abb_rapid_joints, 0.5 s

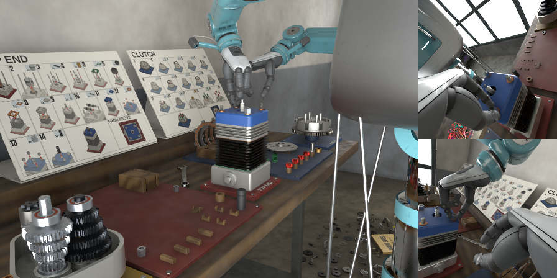R joints 48 8 -28 52 78 -75 -41, 515 -30 211, -32 39 -86, 52 84 19, 21, tips 15 29 125, 21 65 125, 4 65 125. L joints 76 -9 -95 20 100 -109 -158, 457 90 204, -1 0 -100, 99 -14 -1, 2, tips 16 -35 124, 17 -58 126, 7 -45 63. Torso joints 468. Base. Camera -312 704 340, 80 -55 -23, -57 -82 -1
T_ROB_R: MoveAbsJ [47.8,7.6,-28.3,51.5,77.6,-74.6,-41.2], vmax, fine, tool0;
T_ROB_R: g_MoveTo 20.9;
T_ROB_R: Set_thumb [15.0,28.7,124.6];
T_ROB_R: Set_index [20.8,64.7,125.0];
T_ROB_R: Set_middle [4.2,64.6,125.0];
T_ROB_L: MoveAbsJ [75.6,-8.7,-94.5,19.7,99.8,-109.1,-158.3], vmax, fine, tool0;
T_ROB_L: g_MoveTo 1.5;
T_ROB_L: Set_thumb [16.5,-34.9,124.2];
T_ROB_L: Set_index [17.1,-58.2,125.9];
T_ROB_L: Set_middle [6.7,-44.6,62.7];
Set_torso [468.3];
Set_base [0.0,0.0,0.0];

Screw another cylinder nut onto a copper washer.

T_ROB_R: MoveAbsJ [47.7,7.6,-28.3,51.6,77.6,-74.6,-41.2], vmax, fine, tool0;
T_ROB_R: g_MoveTo 20.7;
T_ROB_R: Set_thumb [15.5,29.3,124.3];
T_ROB_R: Set_index [20.8,64.7,124.9];
T_ROB_R: Set_middle [4.2,64.8,125.1];
T_ROB_L: MoveAbsJ [73.6,12.0,-87.7,47.1,112.4,-90.6,-113.3], vmax, fine, tool0;
T_ROB_L: g_MoveTo 10.3;
T_ROB_L: Set_thumb [17.2,-27.3,124.3];
T_ROB_L: Set_index [17.1,-66.4,126.2];
T_ROB_L: Set_middle [6.7,-44.6,64.7];
Set_base [0.1,0.0,0.0];
